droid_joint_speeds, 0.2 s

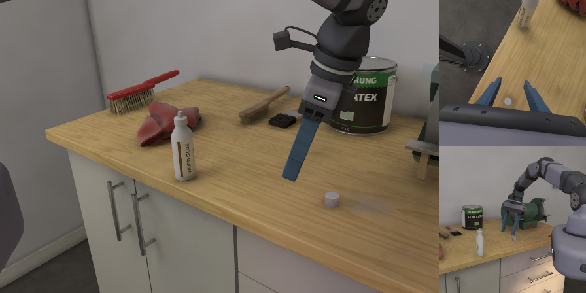R joints 61 64 52 17 71 47, 382 -435 74, 18 24 -95, 90 -44 6, 63. Torso joints 928. Camera -214 -269 389, 91 -6 -42, -8 -100 -5

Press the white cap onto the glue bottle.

[-0.10, -0.06, -0.15, -0.89, -0.26, 0.16, 0.53, 0.000]
